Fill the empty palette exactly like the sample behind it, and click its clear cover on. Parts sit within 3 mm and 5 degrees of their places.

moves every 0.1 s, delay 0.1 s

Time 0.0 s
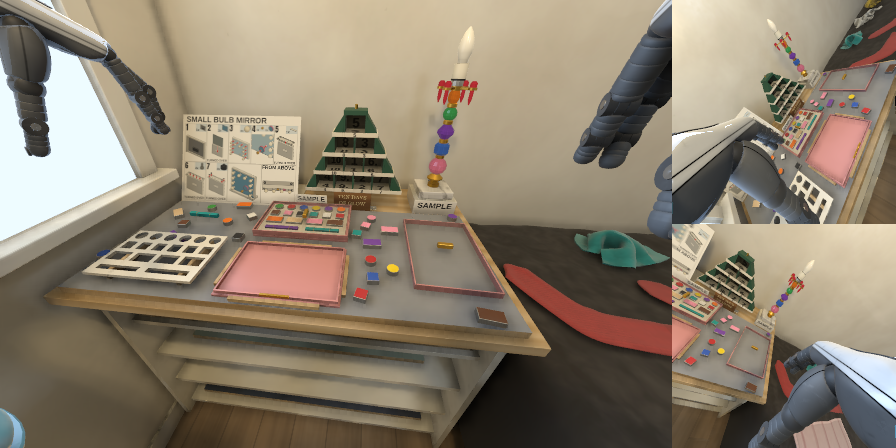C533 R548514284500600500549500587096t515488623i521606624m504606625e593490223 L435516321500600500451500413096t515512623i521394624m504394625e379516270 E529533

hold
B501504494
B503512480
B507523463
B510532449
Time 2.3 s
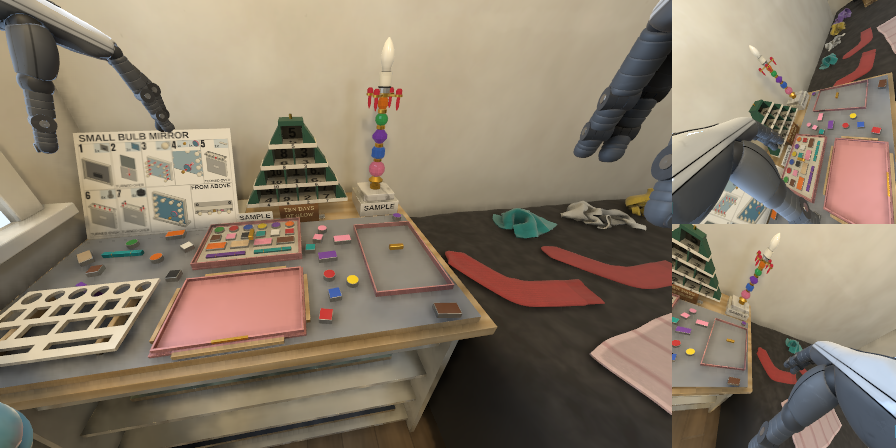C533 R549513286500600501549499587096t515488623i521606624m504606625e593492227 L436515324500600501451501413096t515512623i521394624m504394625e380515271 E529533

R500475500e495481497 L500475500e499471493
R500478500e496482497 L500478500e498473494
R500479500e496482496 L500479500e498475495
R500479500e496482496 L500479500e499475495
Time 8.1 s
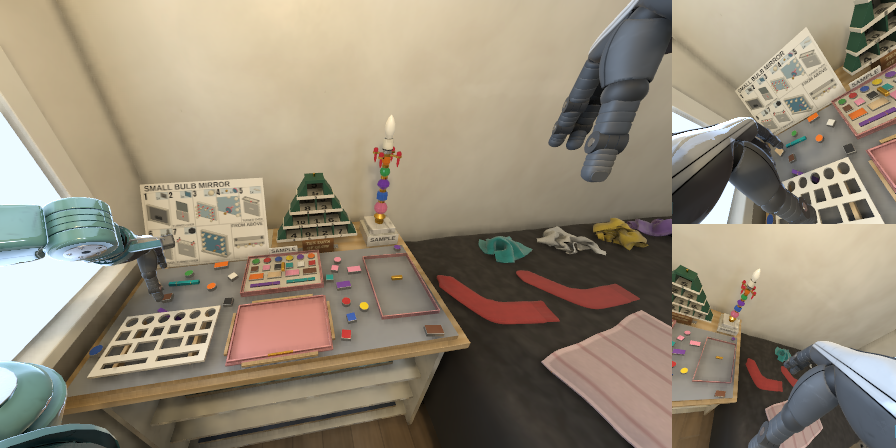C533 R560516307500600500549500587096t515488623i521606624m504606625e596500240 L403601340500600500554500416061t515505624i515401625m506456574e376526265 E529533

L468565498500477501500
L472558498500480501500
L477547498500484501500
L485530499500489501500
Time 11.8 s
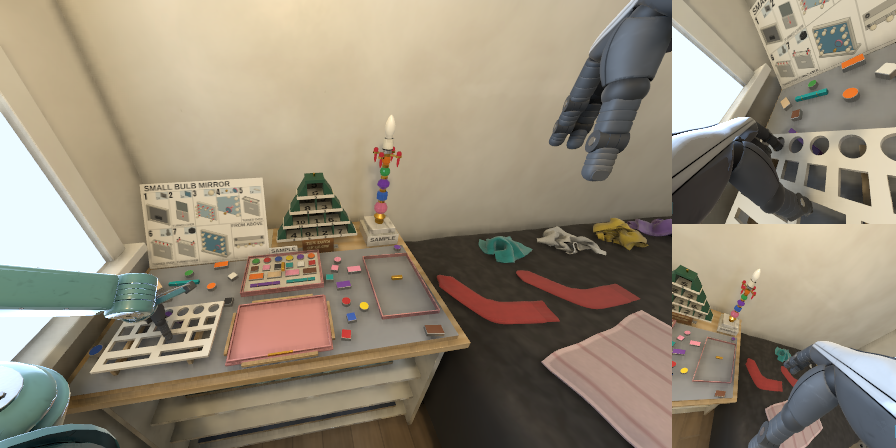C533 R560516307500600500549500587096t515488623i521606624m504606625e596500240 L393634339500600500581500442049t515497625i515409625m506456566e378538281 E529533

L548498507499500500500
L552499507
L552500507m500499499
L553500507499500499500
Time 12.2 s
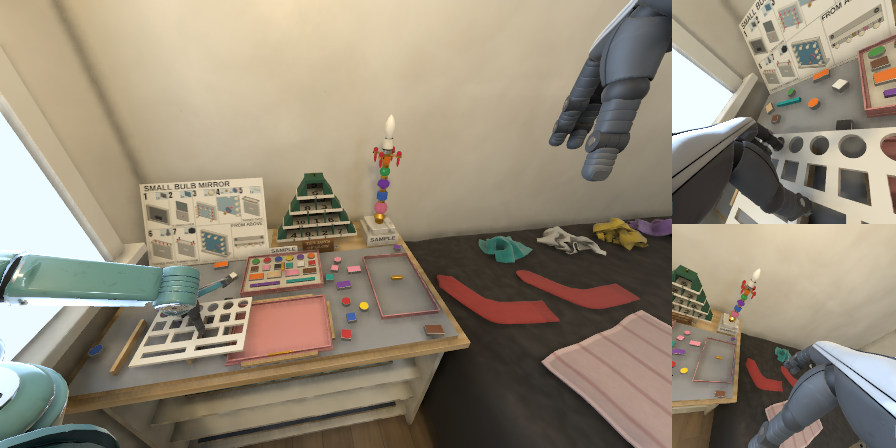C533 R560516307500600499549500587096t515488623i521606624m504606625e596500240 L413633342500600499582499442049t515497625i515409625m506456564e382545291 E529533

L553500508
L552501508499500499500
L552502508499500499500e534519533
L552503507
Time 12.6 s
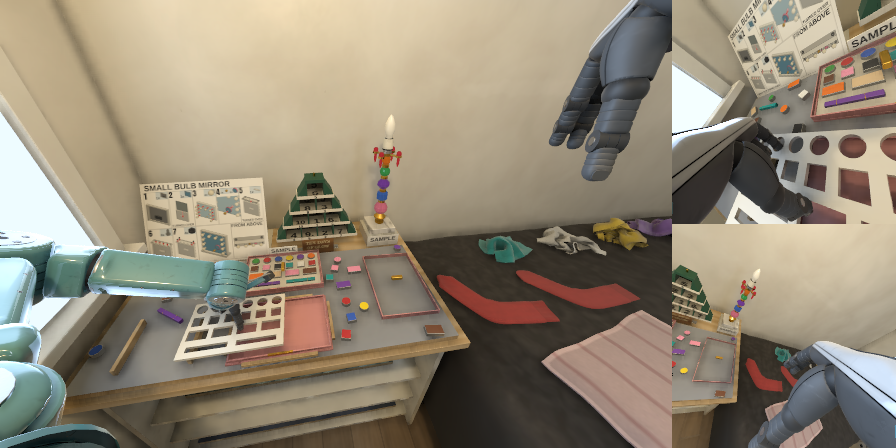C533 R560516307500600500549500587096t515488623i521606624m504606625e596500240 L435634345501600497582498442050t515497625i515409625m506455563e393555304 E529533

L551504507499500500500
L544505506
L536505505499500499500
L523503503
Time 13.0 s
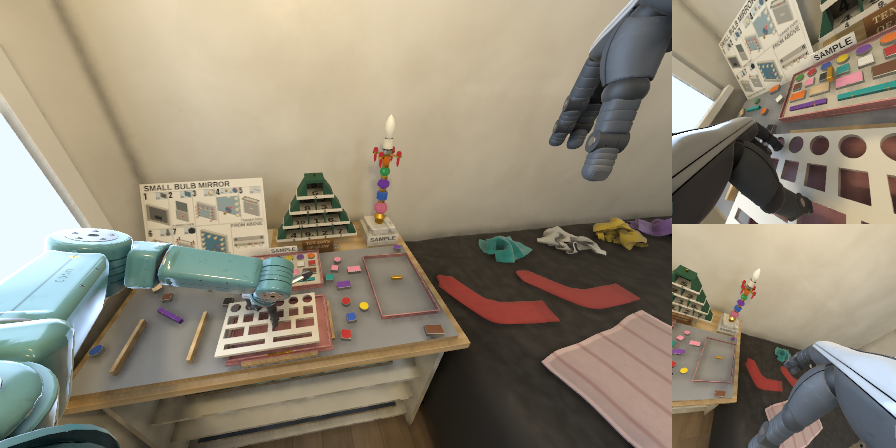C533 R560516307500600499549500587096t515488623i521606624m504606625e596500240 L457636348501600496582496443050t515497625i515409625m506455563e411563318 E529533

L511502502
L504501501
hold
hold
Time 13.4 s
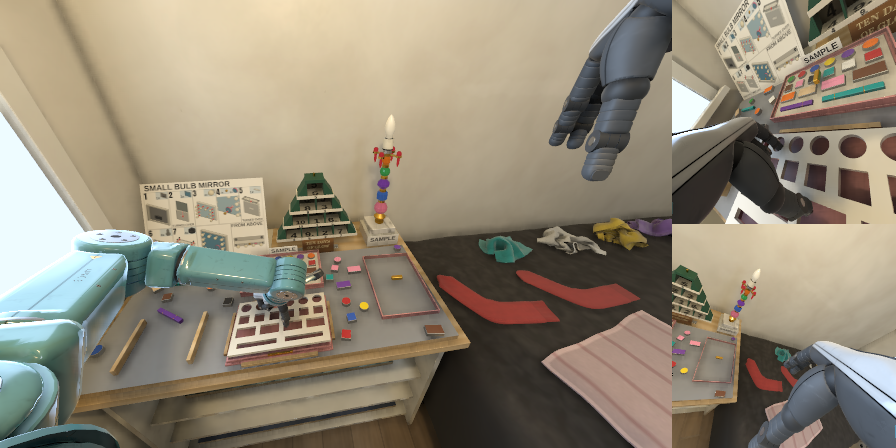C533 R560516307500600500549500587096t515488623i521606624m504606625e596500240 L460637349502600496582496442050t515497625i515409625m506455563e414564319 E529533

hold
hold
L499503500499500499500
L498507500498500499500
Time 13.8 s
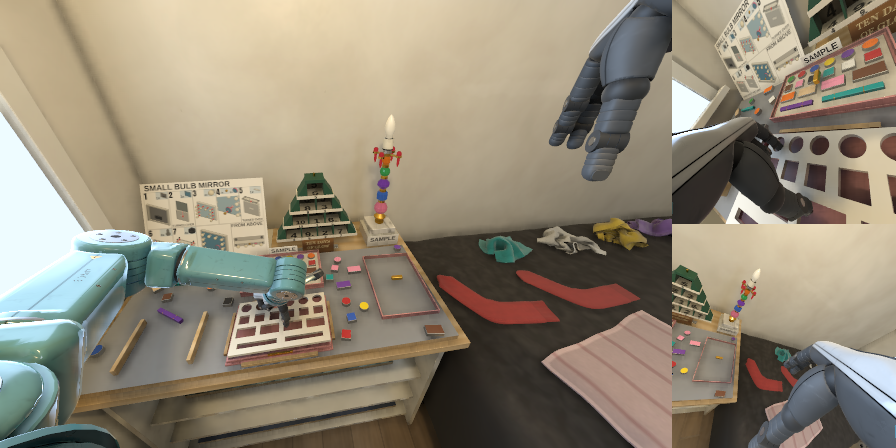C533 R560516307500600500549500587096t515488623i521606624m504606625e596500240 L460637349502600495582495442050t515497625i515409625m506455563e414564319 E529533

L498508500
L499506500
L499503503
L498501505
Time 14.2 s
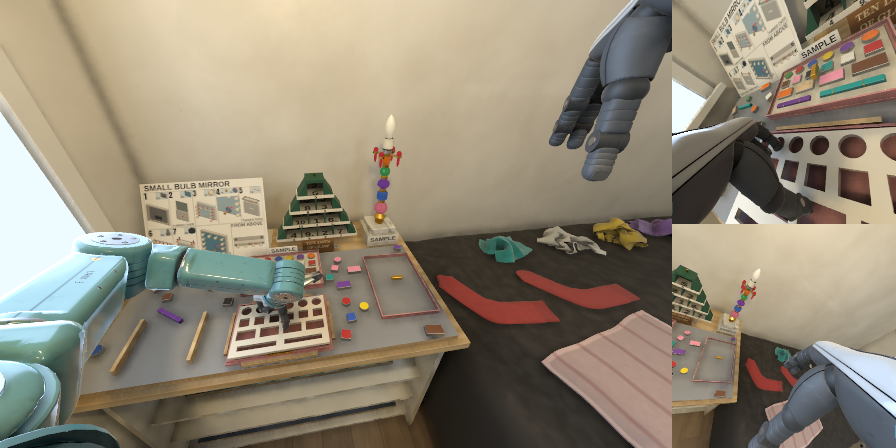C533 R560516307500600500549500587096t515488623i521606624m504606625e596500240 L460640349503600494582494443050t515497625i515409625m506455563e414565319 E529533

L497500504
L496499502
L497499500500500501500
L498500500501500502500
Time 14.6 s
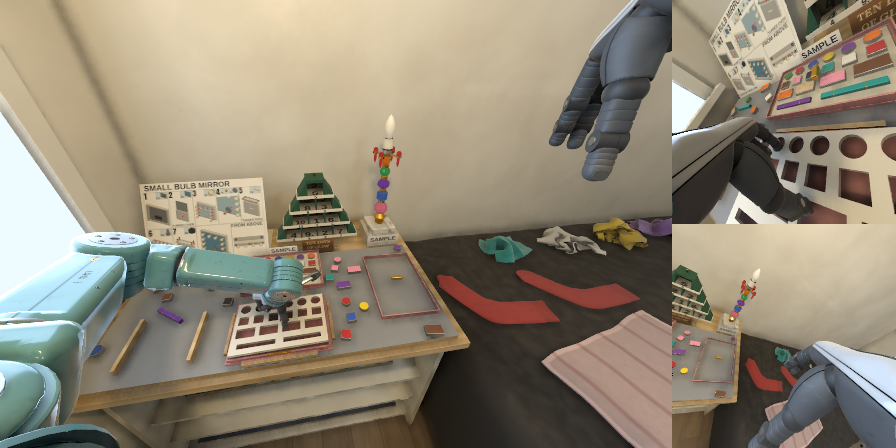C533 R560516307500600500549500587096t515488623i521606624m504606625e596500240 L459640350502600494582495442050t516498624i515410625m506455563e413565318 E529533

L499502500503500502500
L500502499504500502500
L501502498504500501500
L501501497
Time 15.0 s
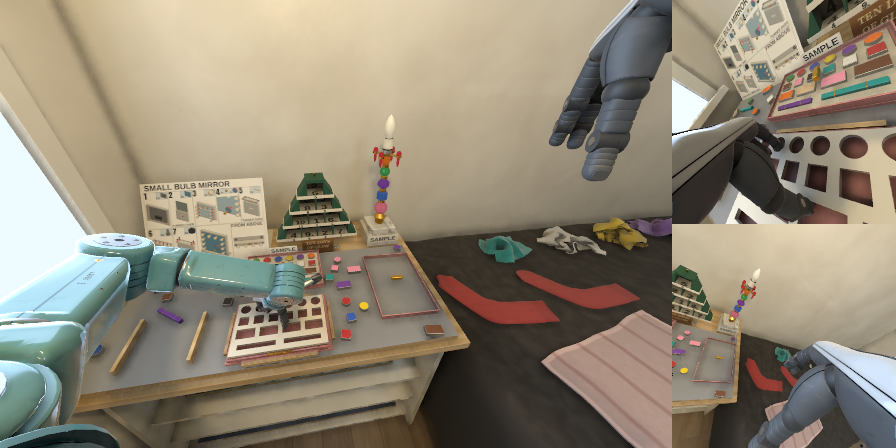C533 R560516307500600500549500587096t515488623i521606624m504606625e596500240 L459640350500600498582499442050t516498624i515410625m506455563e414566319 E529533

hold
L501500499
hold
hold
Lt499488500i501509501
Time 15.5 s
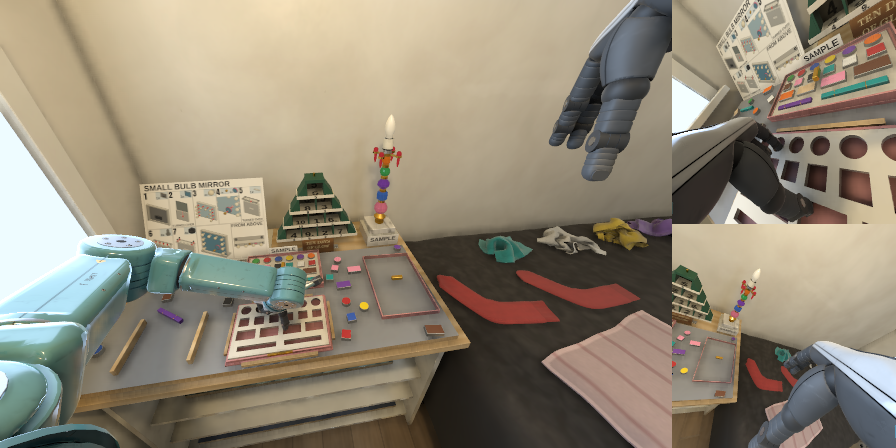C533 R560516307500600500549500587096t515488623i521606624m504606625e596500240 L459641349500600500582500442050t516498624i515410625m506455563e414567319 E529533

Lt500496500i500503500
Lt500501500i500499500
Lt500502500
Lt500502500i500499500
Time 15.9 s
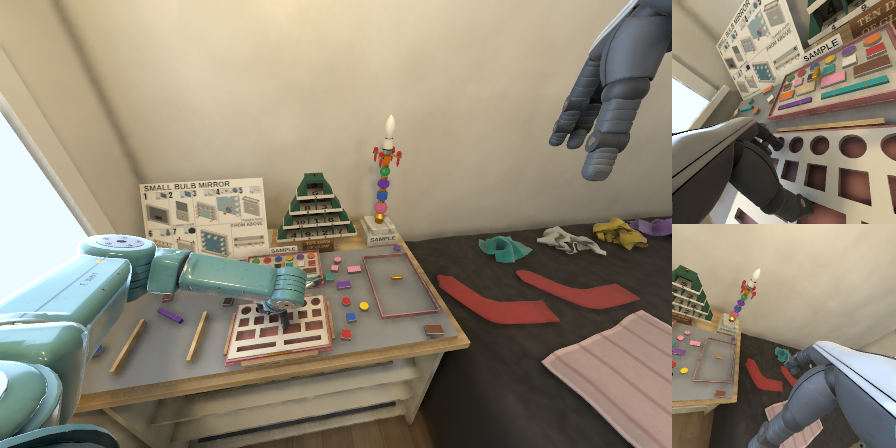C533 R560516307500600500549500587096t515488623i521606624m504606625e596500240 L459641349500600499582500442052t515499624i515408625m506455563e414567319 E529533

Lt500502500i500498500
Lt500504500i500496500m500500502
Li500496500m500501506
Lm500502507
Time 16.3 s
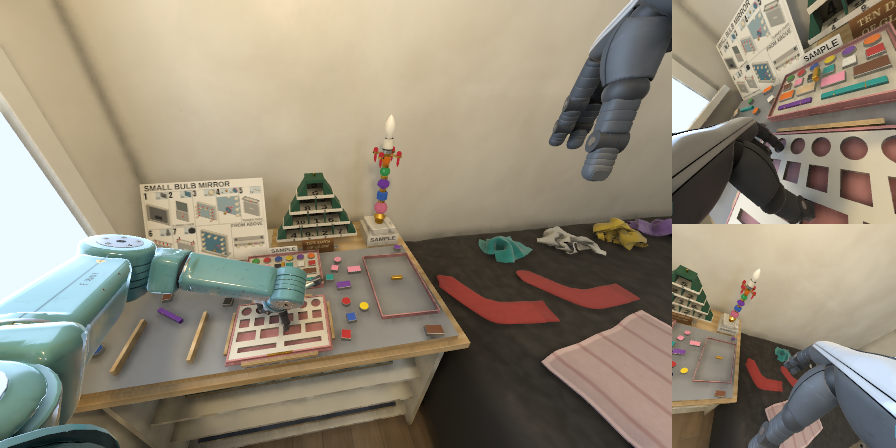C533 R560516307500600500549500587096t515488623i521606624m504606625e596500240 L459641349500600499582500442057t515502624i515404625m506455564e414566319 E529533

Lm500501507
Lm500500505
Lm500499504
L500499500
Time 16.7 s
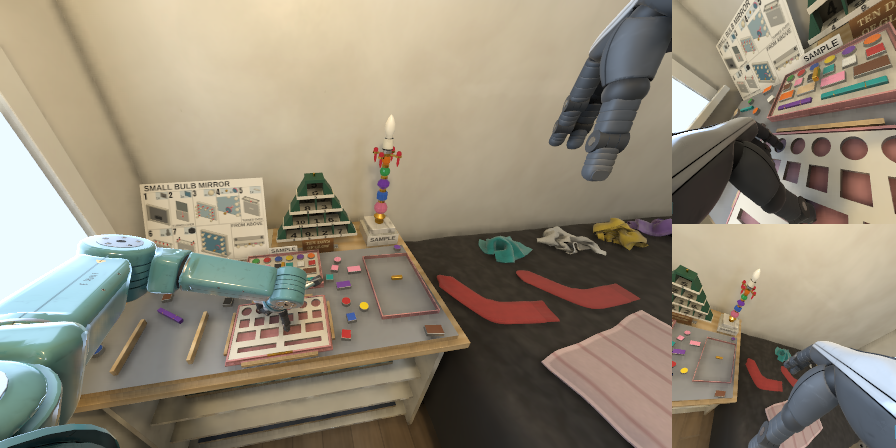C533 R560516307500600500549500587096t515488623i521606624m504606625e596500240 L459641349500600499582500442059t515503624i515403625m506457572e414566319 E529533

L500495500
L500490500
L500485500
L500483500
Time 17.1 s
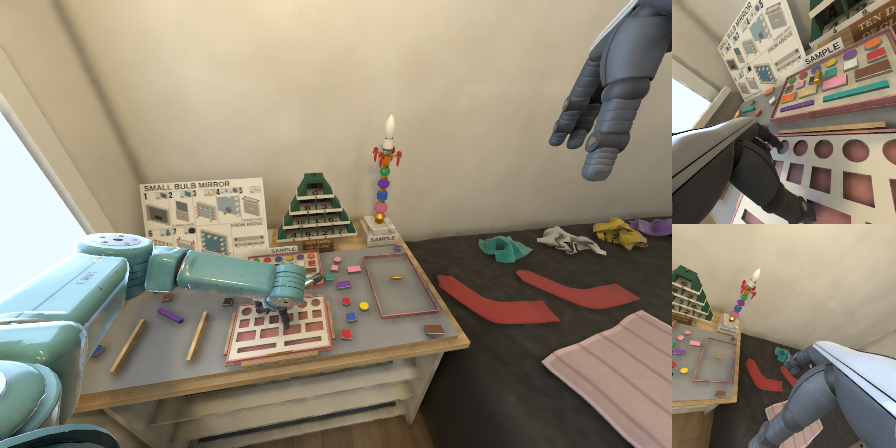C533 R560516307500600500549500587096t515488623i521606624m504606625e596500240 L459638349500600499582500442059t515503624i515403625m506456574e414566319 E529533

L500486500
L500490500
hold
L500498500
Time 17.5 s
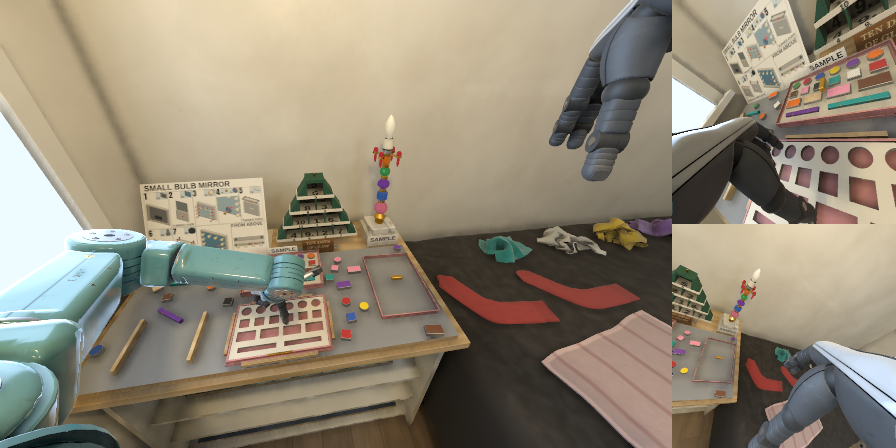C533 R560516307500600500549500587096t515488623i521606624m504606625e596500240 L459632349500600500581499442059t515503624i515403625m506456574e412564319 E529533

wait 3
Lm500500501
Lt500502500i502497500m499499512
Lt500505500i504494500m498490532
Lt500507499i505493499m498461547
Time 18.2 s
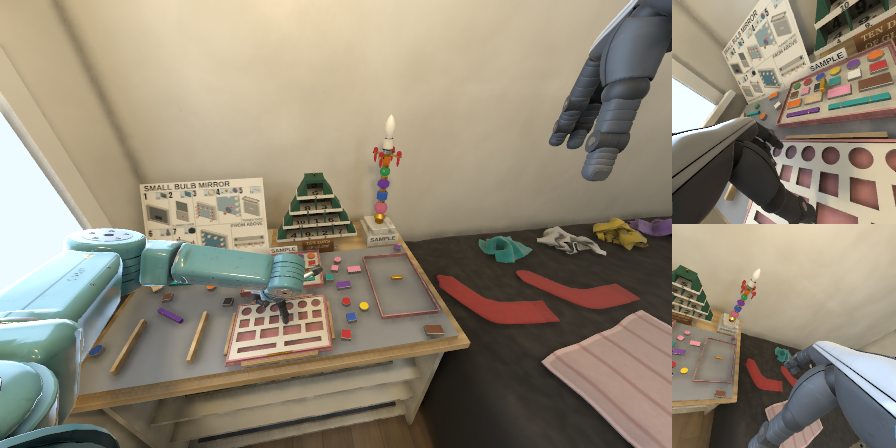C533 R560516307500600500549500587096t515488623i521606624m504606625e596500240 L459632349500600499582500442061t515505624i516401625m506456581e412563319 E529533

Lt500506499i505495499m498441538
Lt500504499i503497499m500454519
Lm500473502
Lm500488500
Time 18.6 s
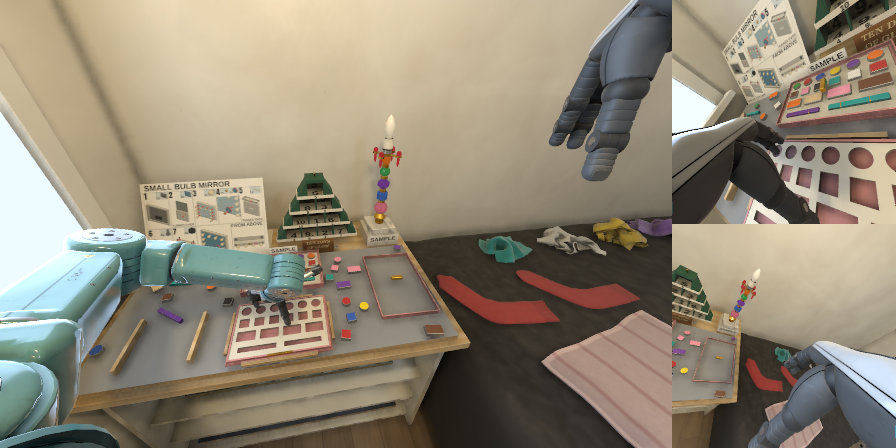C533 R560516307500600500549500587096t515488623i521606624m504606625e596500240 L459632349500600499582500442096t515512623i521395624m504403626e412563319 E529533

hold
Lm500496500
L498500501t500495501i500510501m500509499
L494499502500500501500t500489501i500516501m500512499
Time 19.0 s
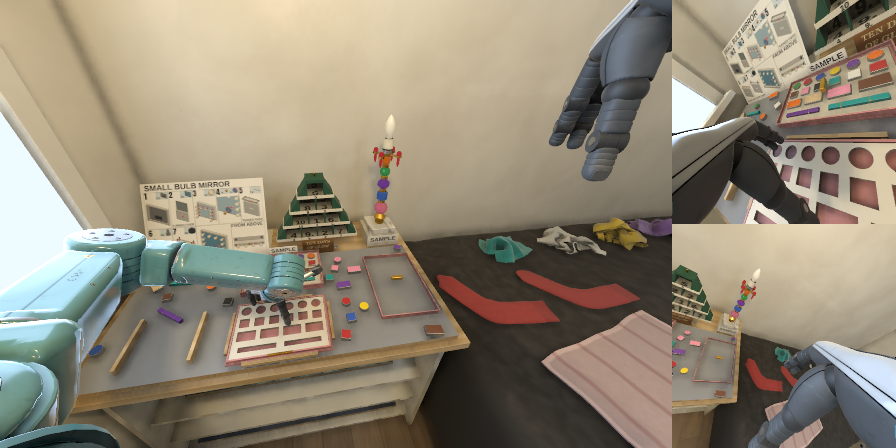C533 R560516307500600500549500587096t515488623i521606624m504606625e596500240 L459632349500600499582499442096t515512623i521394624m504394625e412563319 E529533

L483498505499501501500t500488501i500515501m500512500e490491496
L469498511499501501500t500487500i500513500m500512500
L453498516498502502500t500488500i500506500m500512500
L440499520497502503500t500495500i500505500m500505500
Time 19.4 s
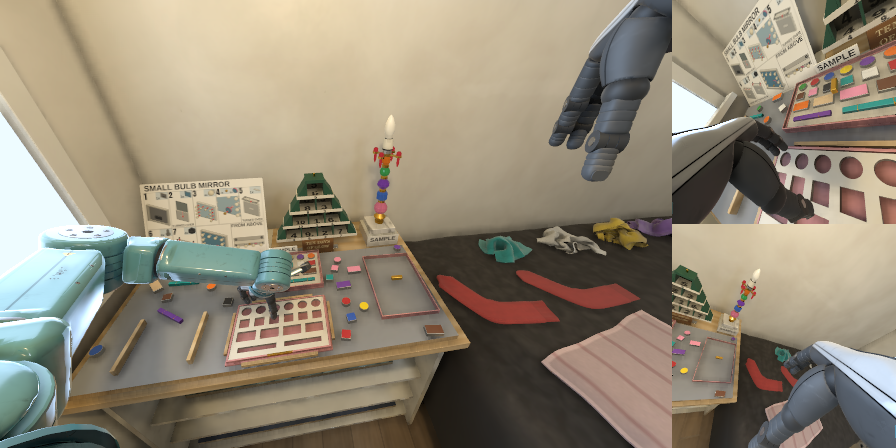C533 R560516307500600500549500587096t515488623i521606624m504606625e596500240 L449632353499600498581500441071t515497624i521413625m504410625e408560316 E529533

L433499523497502503500t500494500m500504500
L431499524498503503500i500504500m500501500
L430499524498503503500t500498500i500501500m500502500
L430500524497503503500t500498500i500502500
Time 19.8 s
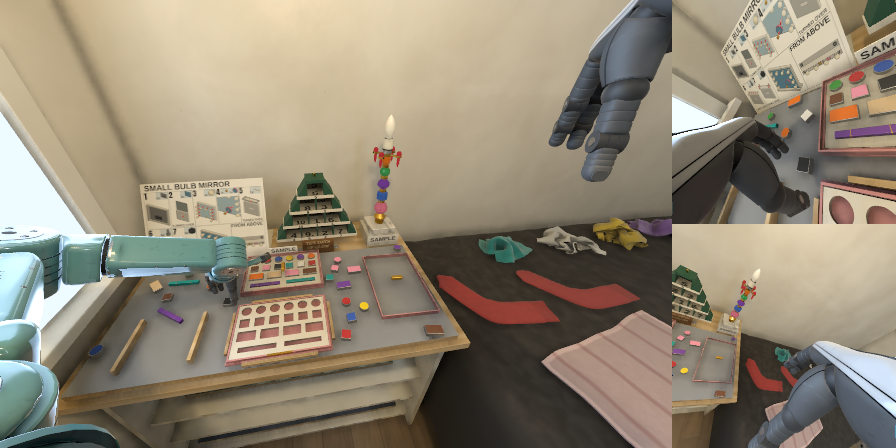C533 R560516307500600500549500587096t515488623i521606624m504606625e596500240 L421631362494600494578501438059t515491624i521417625m504415625e394554307 E529533

L430501524497503503500t500499500i500499500
L430502524498503503500
L430504524498503504500
L429508523497502504500
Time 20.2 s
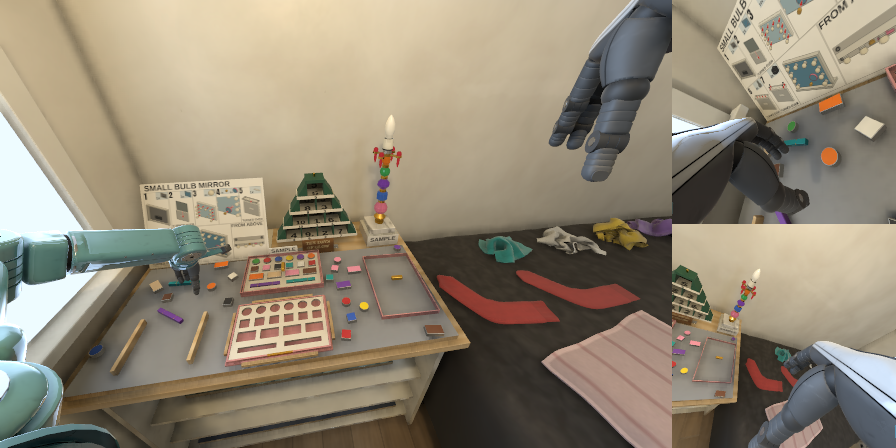C533 R560516307500600500549500587096t515488623i521606624m504606625e596500240 L387632373489599489575501434058t515490624i521417625m504416625e389551301 E529533

L436510521498502503500
L445510517499502503500
L461508512499502502500e512509512
L478506507
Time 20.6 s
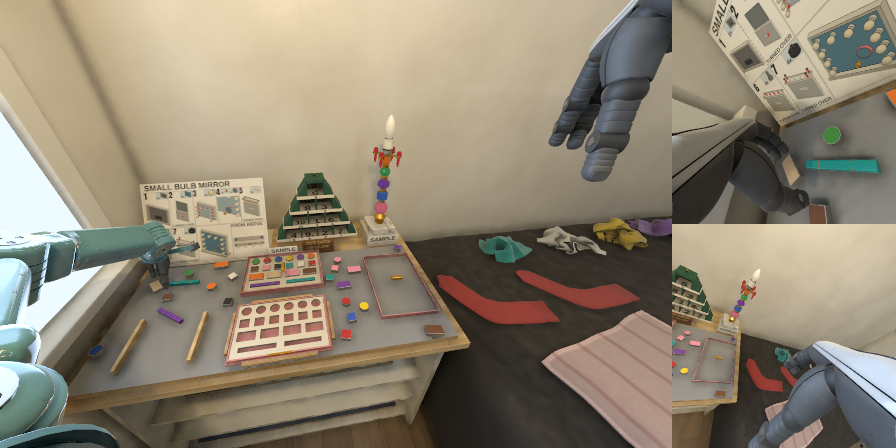C533 R560516307500600500549500587096t515488623i521606624m504606625e596500240 L364635379485598486574502433058t515490624i521417625m504416625e392554304 E529533

L491503504
L497502501500500501500
hold
hold
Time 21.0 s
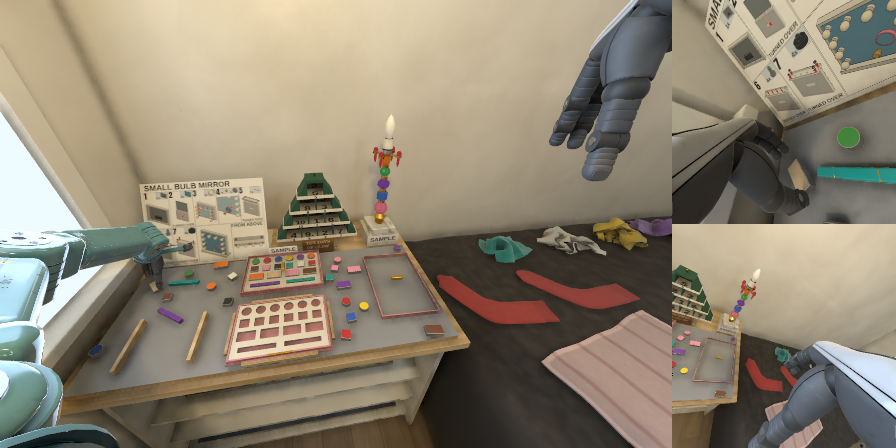C533 R560516307500600500549500587096t515488623i521606624m504606625e596500240 L360636381484598486573502432058t515490624i521417625m504416625e394556306 E529533

hold
hold
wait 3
Le499504498
hold
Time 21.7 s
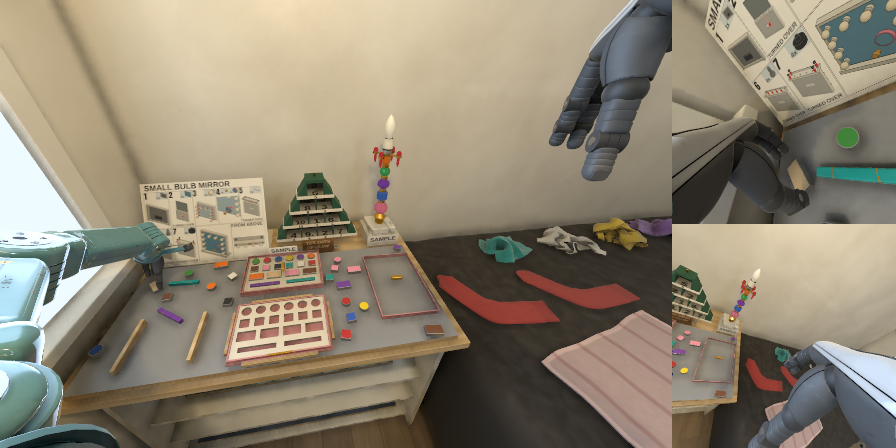C533 R560516307500600500549500587096t515488623i521606624m504606625e596500240 L360636381484598486573502432058t515490624i521417625m504416625e394556306 E529533

Le498506496
hold
Le498508496
hold
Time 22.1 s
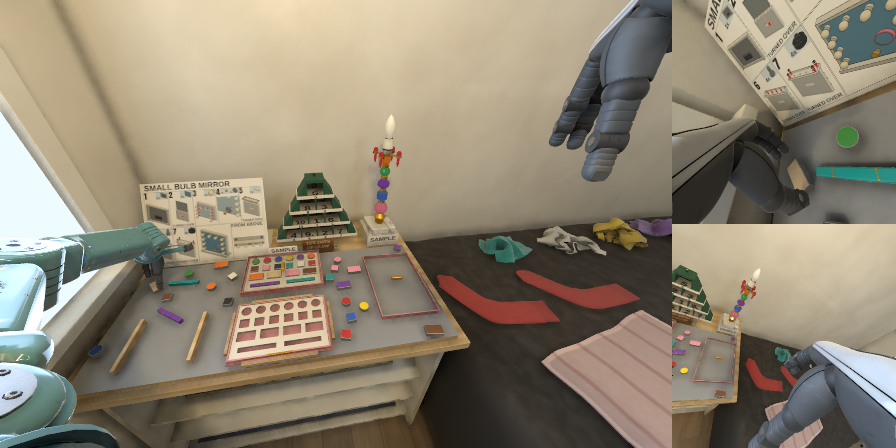C533 R560516307500600499549500587096t515488623i521606624m504606625e596500240 L361636381484598486573502432058t515490624i521417625m504416625e394559305 E529533

Le499509496
hold
Le499510496
Le499512495
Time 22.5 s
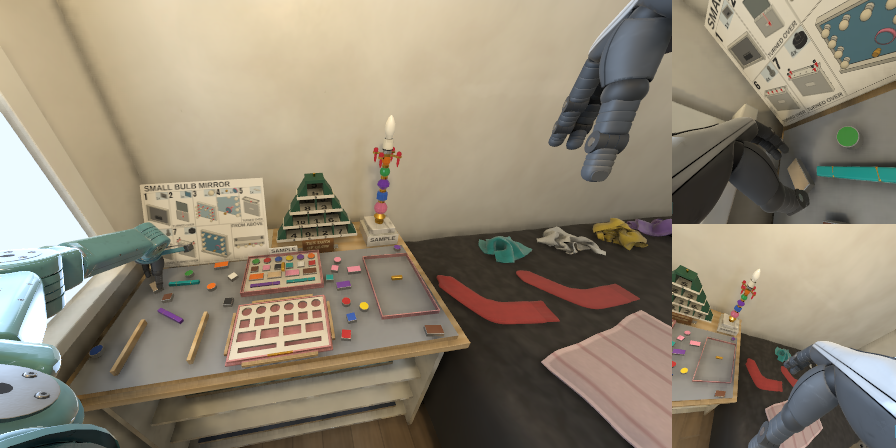C533 R560516307500600500549500587096t515488623i521606624m504606625e596500240 L361636381484598486573502432058t515490624i521417625m504416625e393562303 E529533

Le500512495
Le501511496
Le502513496
Le502515496
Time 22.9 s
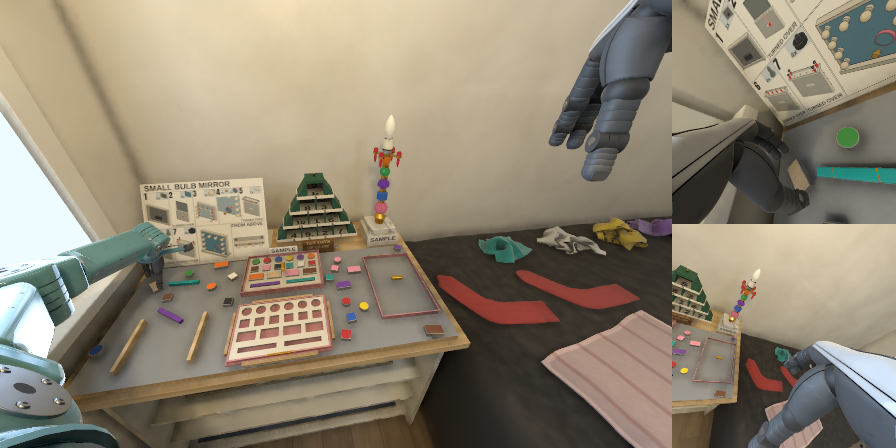C533 R560516307500600500549500587096t515488623i521606624m504606625e596500240 L360636381484598486573502432058t515490624i521417625m504416625e393566302 E529533

Le504516496
Le505517496
Le507518497
Le509519498
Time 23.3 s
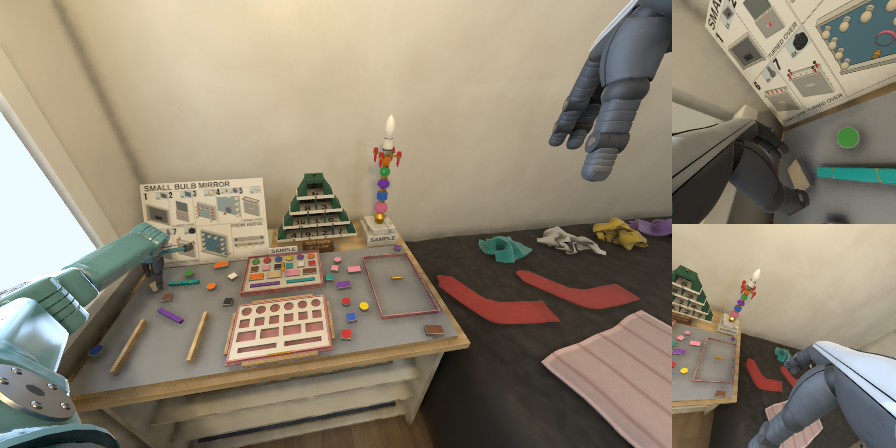C533 R560516307500600500549500587096t515488623i521606624m504606625e596500240 L360636381484598486573502432058t515490624i521417625m504416625e395573300 E529533

Le510519499
Le512518500
Le514518501
Le515517502
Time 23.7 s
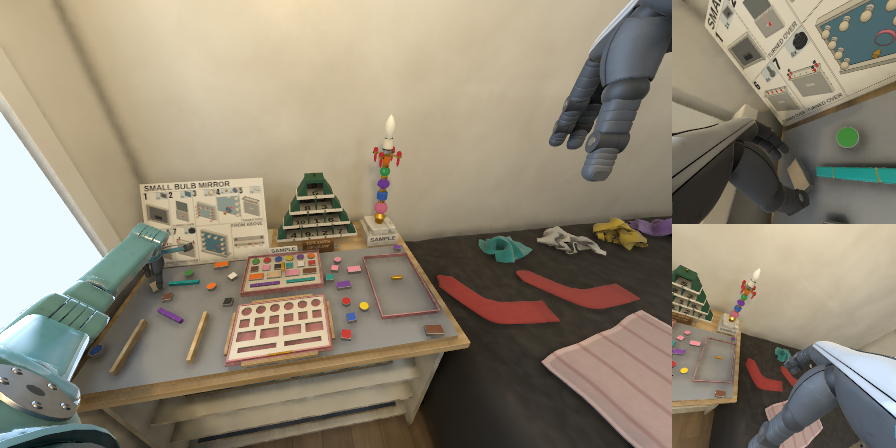C533 R560516307500600500549500587096t515488623i521606624m504606625e596500240 L360637381484598486573502432058t515490624i521417625m504416625e399581299 E529533

Le516516503
hold
Le506504502
hold
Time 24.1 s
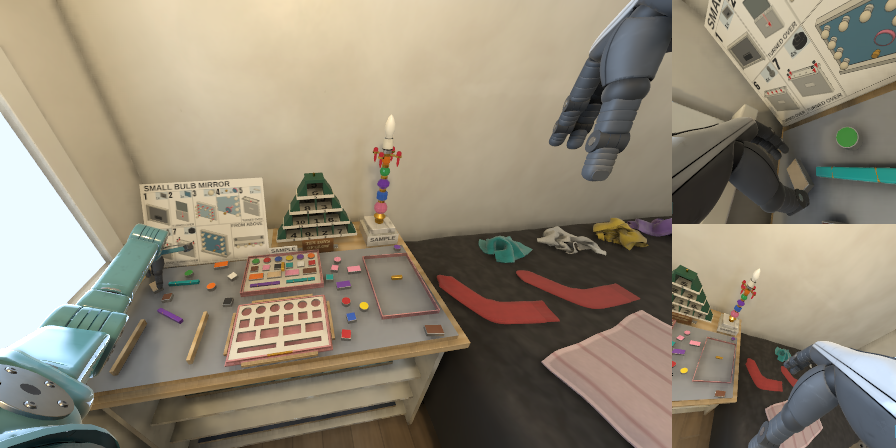C533 R560516307500600499549500587096t515488623i521606624m504606625e596500240 L360637381484598486573502432058t515490624i521417625m504416625e405586300 E529533

hold
hold
L499506499500499500500
L497511497
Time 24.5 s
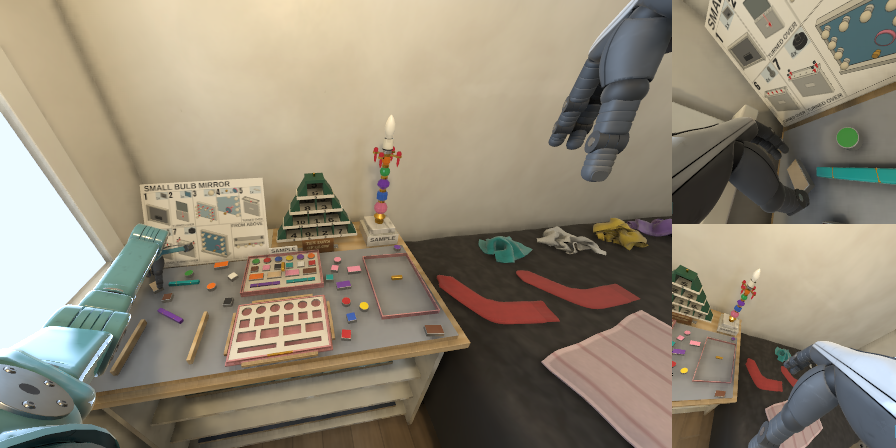C533 R560516307500600500549500587096t515488623i521606624m504606625e596500240 L360637381484598486573502432058t515490624i521417625m504416625e405587300 E529533

L497512497
L498510498
L499507499
L499504500
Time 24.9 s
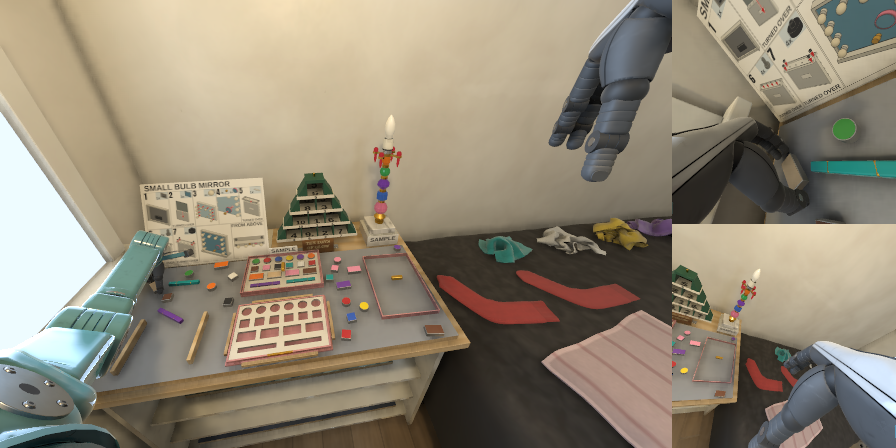C533 R560516307500600500549500587096t515488623i521606624m504606625e596500240 L359642380484598486574502433058t515490624i521417625m504416625e406588300 E529533

hold
L500501500
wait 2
Lt500497500i500503500m500503500
L500500500500499500500t500495500i500505500m500505500
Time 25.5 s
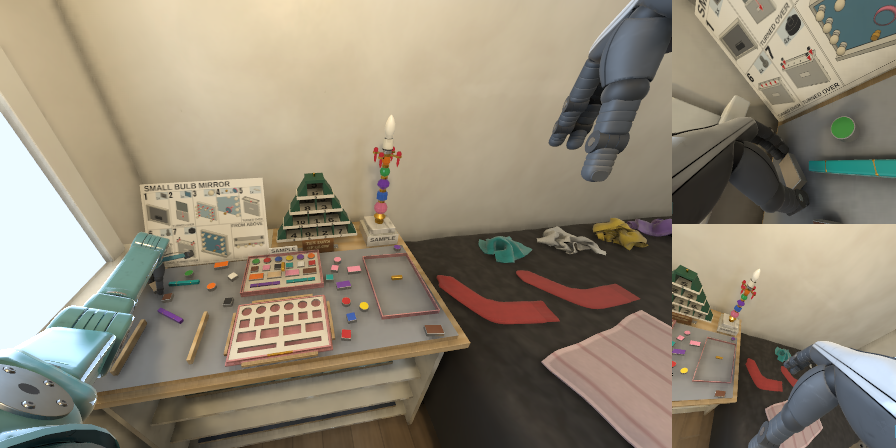C533 R560516307500600500549500587096t515488623i521606624m504606625e596500240 L359642380484598486574502433058t515490624i521417625m504416625e406588301 E529533

Li500505500
Lt500495500i500505500m500505500
Lt500496500i500505500m500505500
Lt500496500i500505500m500505500
